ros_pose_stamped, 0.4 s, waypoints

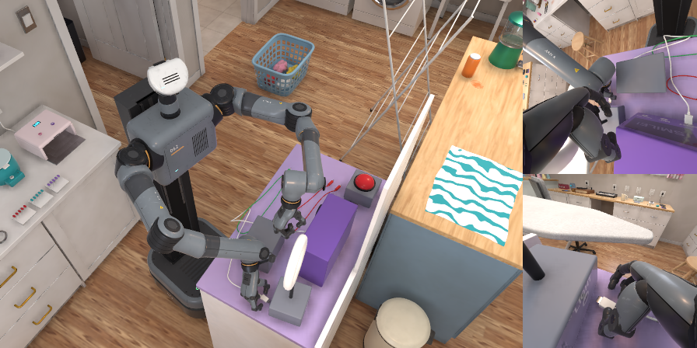R 609 -134 860, 43 22 -88, 24 -96 -13, 20, tips 17 21 107, 26 72 109, 6 44 75, -13 40 67. L 594 37 1117, 48 27 -84, 39 79 47, 16, tips 17 -24 107, 26 -68 109, 6 -44 75, -13 -40 67. Base. Camera 1042 -640 2421, -42 47 -78, 74 67 1
right_pose: {position: {x: 0.6088, y: -0.1344, z: 0.8597}, orientation: {x: -0.963, y: -0.102, z: -0.231, w: 0.091}}
right_gripper: {position: 0.0201}
right_thumb: {thumb_x: 0.0172, thumb_y: 0.0213, thumb_z: 0.1074}
right_index: {index_x: 0.0262, index_y: 0.0716, index_z: 0.1094}
right_middle: {middle_x: 0.0056, middle_y: 0.0441, middle_z: 0.0749}
right_ring: {ring_x: -0.0131, ring_y: 0.0401, ring_z: 0.0668}
left_pose: {position: {x: 0.5942, y: 0.0367, z: 1.1167}, orientation: {x: 0.254, y: 0.924, z: 0.201, w: 0.202}}
left_gripper: {position: 0.0157}
left_thumb: {thumb_x: 0.0171, thumb_y: -0.0237, thumb_z: 0.1070}
left_index: {index_x: 0.0259, index_y: -0.0681, index_z: 0.1090}
left_middle: {middle_x: 0.0056, middle_y: -0.0437, middle_z: 0.0751}
left_ring: {ring_x: -0.0131, ring_y: -0.0401, ring_z: 0.0667}
base: {forward: 0.0000, left: 0.0000, turn_left: 0.000}

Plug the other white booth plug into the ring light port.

right_pose: {position: {x: 0.6069, y: -0.1351, z: 0.8520}, orientation: {x: -0.963, y: -0.102, z: -0.231, w: 0.091}}
right_gripper: {position: 0.0206}
right_thumb: {thumb_x: 0.0175, thumb_y: 0.0210, thumb_z: 0.1078}
right_index: {index_x: 0.0261, index_y: 0.0718, index_z: 0.1094}
right_middle: {middle_x: 0.0056, middle_y: 0.0441, middle_z: 0.0750}
right_ring: {ring_x: -0.0131, ring_y: 0.0400, ring_z: 0.0669}
left_pose: {position: {x: 0.5941, y: 0.0366, z: 1.1168}, orientation: {x: 0.255, y: 0.924, z: 0.201, w: 0.202}}
left_gripper: {position: 0.0158}
left_thumb: {thumb_x: 0.0171, thumb_y: -0.0239, thumb_z: 0.1070}
left_index: {index_x: 0.0258, index_y: -0.0680, index_z: 0.1092}
left_middle: {middle_x: 0.0056, middle_y: -0.0437, middle_z: 0.0752}
left_ring: {ring_x: -0.0131, ring_y: -0.0408, ring_z: 0.0665}
